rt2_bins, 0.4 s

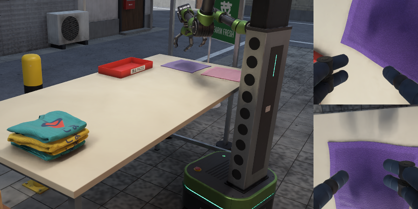R 536 -215 144, 15 4 -99, -95 -27 -15, 45, tips 0 -31 146, 12 31 146, -12 30 147. L 501 -21 144, 36 9 -93, -81 -46 -36, 44, tips 0 31 146, 12 -31 147, -12 -30 147. Base. Camera -1061 1679 603, 67 -65 -35, -68 -73 4

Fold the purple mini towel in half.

0 128 128 103 128 128 128 165 128 128 128 128 128 128 128 128 128 128 128 102 128 128 128 165 128 128 128 128 128 128 128 128 128 128 128 128
